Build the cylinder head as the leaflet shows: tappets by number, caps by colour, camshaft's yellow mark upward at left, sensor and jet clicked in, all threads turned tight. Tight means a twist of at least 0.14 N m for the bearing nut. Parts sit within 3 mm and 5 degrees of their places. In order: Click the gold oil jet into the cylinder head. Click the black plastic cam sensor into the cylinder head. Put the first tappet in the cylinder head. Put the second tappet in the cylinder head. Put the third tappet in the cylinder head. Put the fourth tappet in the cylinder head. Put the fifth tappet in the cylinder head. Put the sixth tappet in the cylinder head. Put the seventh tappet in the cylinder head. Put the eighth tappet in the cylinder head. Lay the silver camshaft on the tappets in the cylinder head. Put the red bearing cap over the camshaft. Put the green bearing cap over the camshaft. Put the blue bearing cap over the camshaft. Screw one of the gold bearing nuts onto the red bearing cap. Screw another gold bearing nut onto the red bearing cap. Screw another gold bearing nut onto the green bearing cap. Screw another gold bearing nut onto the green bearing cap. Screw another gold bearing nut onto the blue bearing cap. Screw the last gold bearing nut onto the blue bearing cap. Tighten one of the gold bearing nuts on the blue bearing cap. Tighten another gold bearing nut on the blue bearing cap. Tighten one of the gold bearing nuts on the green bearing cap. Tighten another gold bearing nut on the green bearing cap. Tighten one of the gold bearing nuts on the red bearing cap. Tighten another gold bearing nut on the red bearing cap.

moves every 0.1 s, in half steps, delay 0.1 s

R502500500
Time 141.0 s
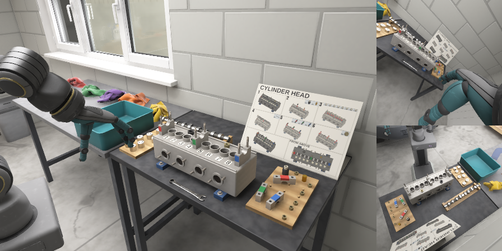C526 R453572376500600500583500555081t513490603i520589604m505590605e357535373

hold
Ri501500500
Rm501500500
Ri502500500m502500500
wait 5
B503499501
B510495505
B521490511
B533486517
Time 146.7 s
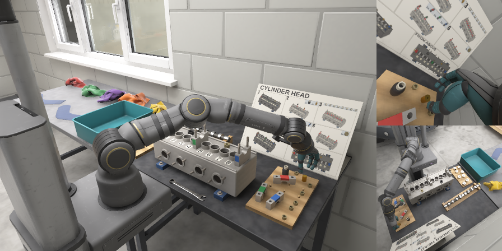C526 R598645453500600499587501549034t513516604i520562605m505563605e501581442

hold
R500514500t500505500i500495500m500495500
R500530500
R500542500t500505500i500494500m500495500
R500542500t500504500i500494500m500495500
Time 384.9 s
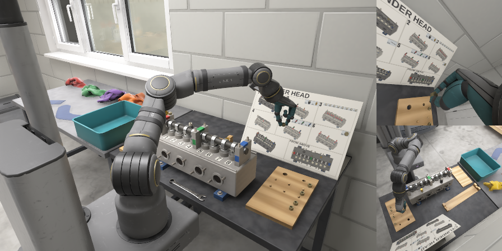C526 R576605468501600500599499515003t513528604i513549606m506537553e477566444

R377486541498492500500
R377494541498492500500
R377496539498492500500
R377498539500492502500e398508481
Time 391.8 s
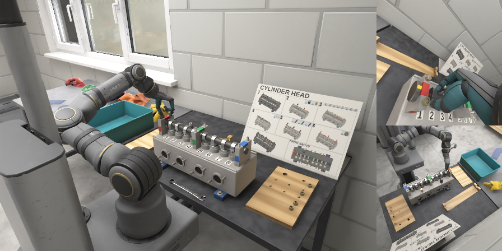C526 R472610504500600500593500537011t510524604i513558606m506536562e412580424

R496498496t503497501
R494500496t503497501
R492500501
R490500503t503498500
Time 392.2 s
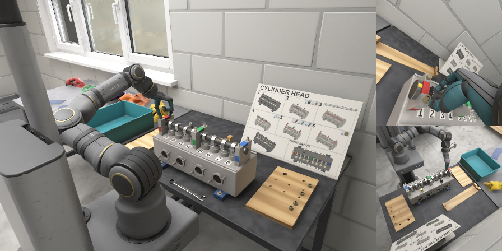C526 R470610503500600500593500537014t512520605i513558606m506536562e411580423

R491500509
R491500513
R495500514t503501500
R499500516t502503500
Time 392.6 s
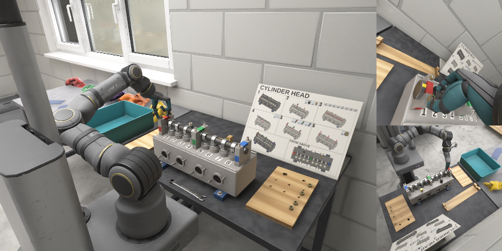C526 R468610505500600499593500537017t513517605i513558606m506536562e411580424

R505500516502498500500t502504499
R509500515t501505499
R515498509
R518498505t499504499
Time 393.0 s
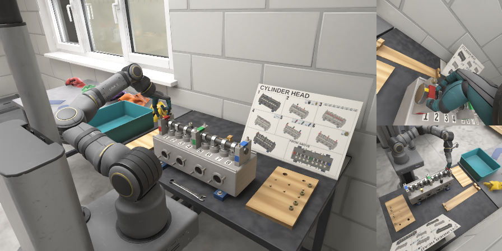C526 R469610507500600500593499538016t516519605i513558606m506536562e412580426

R522500498t498504499e505504508
R520500495t496503500
R517500489
R513500483t494500500
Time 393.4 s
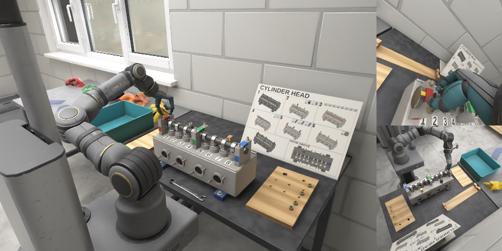C526 R472610508500600500593499538011t517524604i513558606m506536562e413580427

R505500480t494498500
R497500480t495496500
R491500485
R487500489t499495501
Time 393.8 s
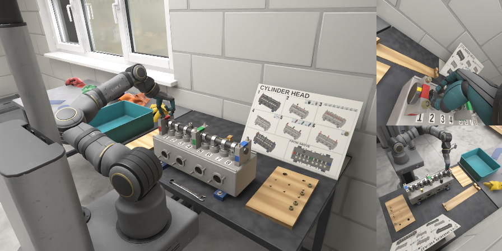C526 R472610504500600500593500538011t510523604i513558606m506536562e411580424

R488500495t501497501
R488498499t503498501
R488498507t503498501
R491500511t504499500
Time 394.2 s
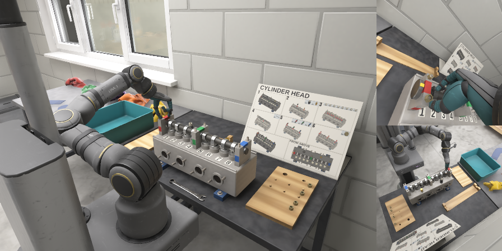C526 R469610504501600500592499538015t511520605i513558606m506536562e410580423

R495500514t503500500
R499500516t504502500
R505500516
R509500513500498500500t502504500
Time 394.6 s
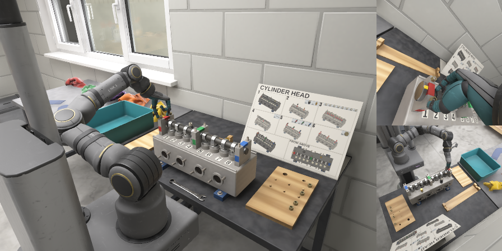C526 R468610506501600500592499538017t514517605i513558606m506536562e412581425

R515500511t501505499
R519500507t500506499
R520500501t498505499
R520498495t497504499
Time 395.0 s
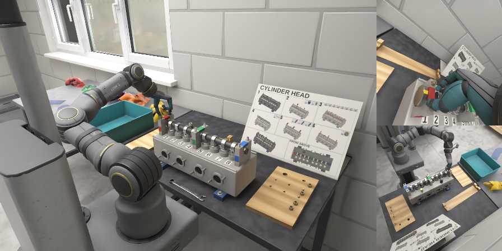C526 R470610508501600500592499539014t517521605i513558606m506536562e413580426

R519498487t496503499
R515500483t494502499
R507500479
R497500480t495497501
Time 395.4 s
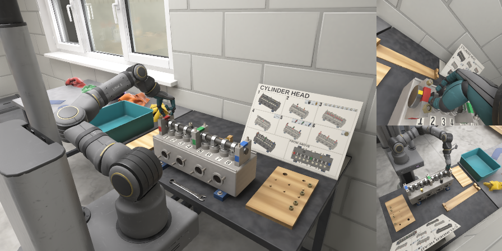C526 R473610506501600500592499539010t513525603i513558606m506536562e412579425

R491500485t497497501e489506489
R487500489t498495501e491508493
R488500495t500496501
R488500499t501496501
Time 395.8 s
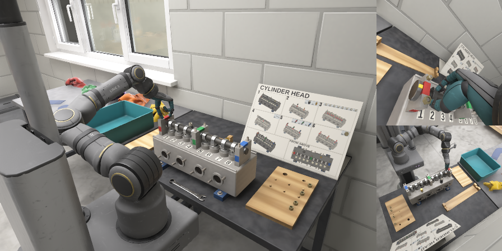C526 R471610503501600500592499539013t509522604i513558606m506536562e411580423

R488498505t502497500
R489500511500498502500t503498500
R495500514t503500500
R499500516t503501500
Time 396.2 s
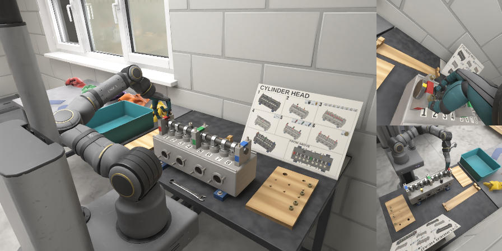C526 R468610504500600500592500539017t510518605i513558606m506536562e410581423

R503498518500500500500
R509500515t503504500
R515500511
R520500505t501505499
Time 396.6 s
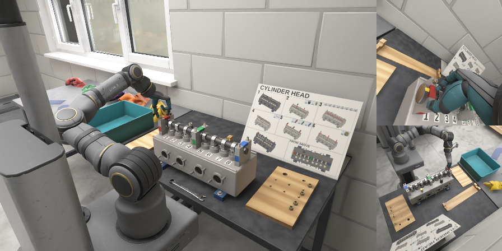C526 R468610507500600500592500540018t514517605i513558606m506536562e412580425

R520500501t499505499
R520500495
R517500489t496504499
R515500483t495503499
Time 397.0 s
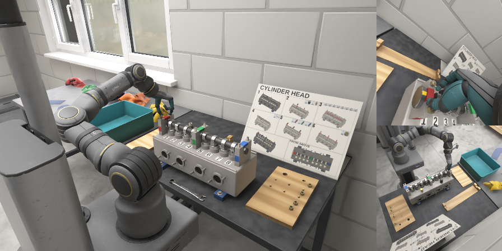C526 R471610508500600500592500539013t518522604i513558606m506536562e413580426

R507498479t493501500
R499500480t493498500
R497500486t495496501
Rt498495501
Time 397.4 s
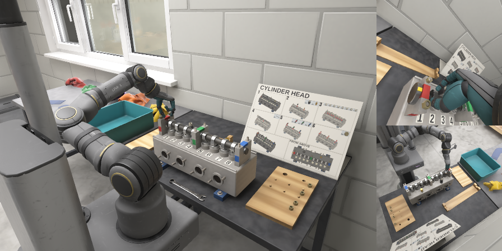C526 R472610504500600500592500539010t510525603i513558606m506536562e412579424

hold
Rt501496501
hold
R500500498t502497501
R496498496t503498500
R490498495t503498500
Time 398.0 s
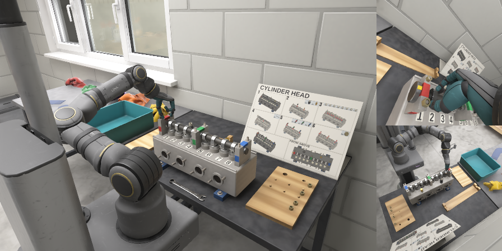C526 R472610504500600500592500540014t510521605i513558606m506536562e412579424

R488498497t504498500
R488498499t504499500
R488498505500498500500t503500500
R489498511t503501500
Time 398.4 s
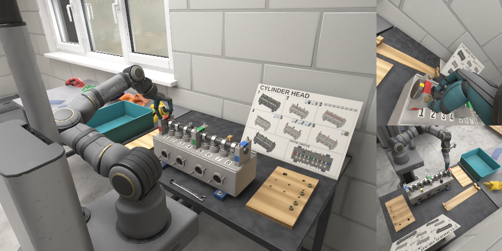C526 R470610503500600500592500540016t511519605i513558606m506536562e410580422

R493500517t503502500e505508512
R499500516t502503500
R505500516
R509500513t501505500
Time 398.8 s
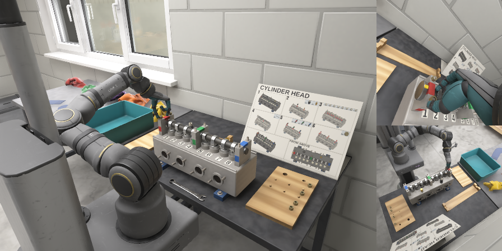C526 R468610506501600500591499540017t514518605i513558606m506536562e411581424

R515500511t500504499
R519500507t499504499
R522500500t498504499
R520500495
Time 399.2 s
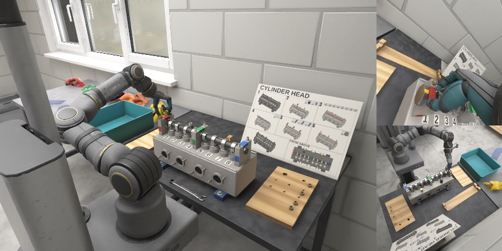C526 R470610508500600500592500540013t516522604i513558606m506536562e413580426

R517500487t496501500
R513500483t494500500
R507500479t493499500
R499500480t494497500
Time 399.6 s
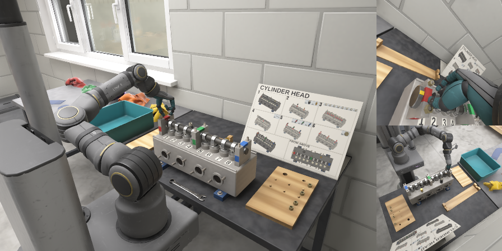C526 R473610506500600500592500540009t515526604i513558606m506536562e412579425

R491500483t496495501
R489500487t498495501
R488500495t500495501
R488500499
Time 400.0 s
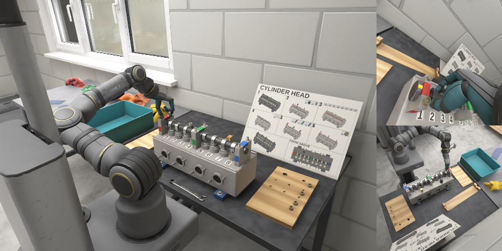C526 R471610503500600500591500540013t509522604i513558606m506536562e411580423

R488500507t503499500
R489500511500498500500t503501500
R493500515t504501500
R499500516t504503500
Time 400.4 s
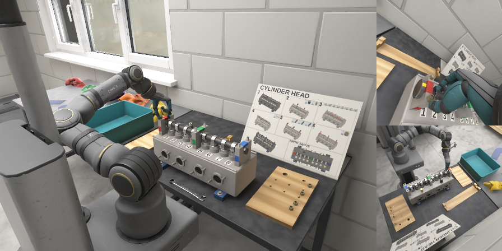C526 R469610504500600500591500541016t510519605i513558606m506536562e410580423

R505498516t503503500
R509498515t503504500
R515500513t503506499
R519500507
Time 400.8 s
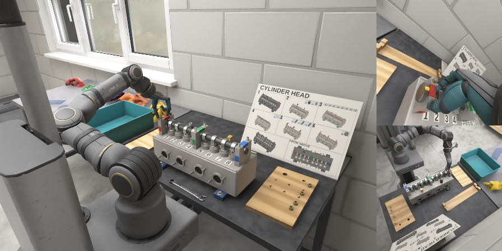C526 R468610507500600500591500541017t514517605i513558606m506536562e412580425

R522500500t500506499
R522498494e502504504
R519498489t497503499
R515500483
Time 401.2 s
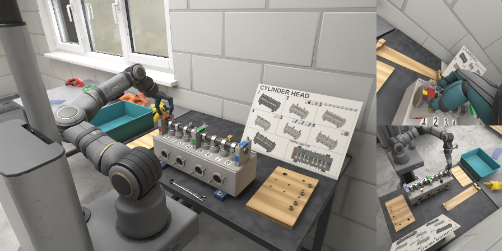C526 R471610508500600500591500541012t517523604i513558606m506536562e413579426

R507500479t494500500
R499500480t495497501
R491500485t496496501
R487500489t498494501
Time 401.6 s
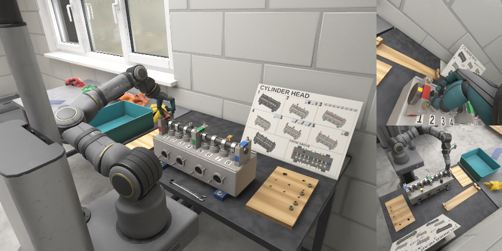C526 R472610504500600500591500541009t512526604i513558606m506536562e411580424

R486500495500498500500
R488500499t501496501
R488500505
R489500511t503497500
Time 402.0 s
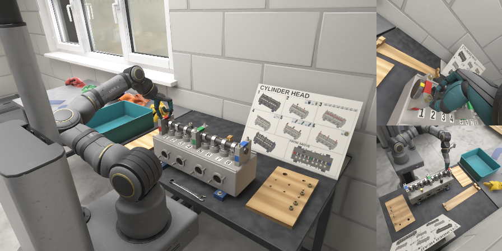C526 R470611503500600500591499542014t509521604i513558606m506536562e410580422

R495500514t503499500
R499500516
R503500518t503502500
R509500515t502504500
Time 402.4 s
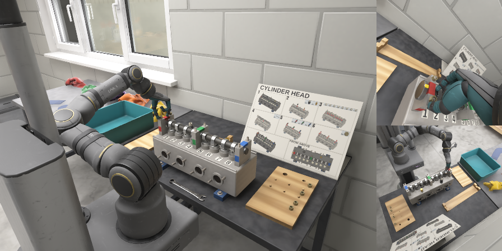C526 R468611506500600500591499542018t512517605i513558606m506536562e411580424

R515498511t501504499
R519498507t501506499
R522498500t499506499
R520500495
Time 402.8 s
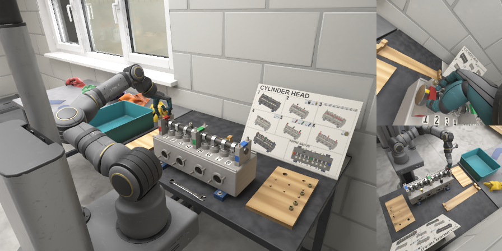C526 R470611508500600500591500542016t516519605i513558606m506536562e413580426

R517500489t497504499
R515500483t495503499
R507500479t494500500
R501500480t494498501
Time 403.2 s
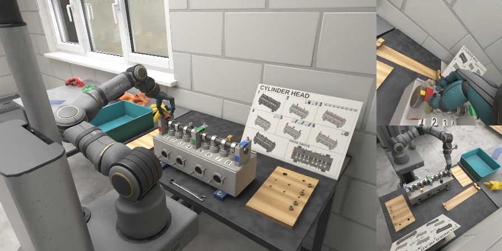C526 R472611507500600500591499542009t517525603i513558606m506536562e413579426

R495500484500498500500t495495501
R495500490t497494501
R496498494t499495501
R496500496t501495501
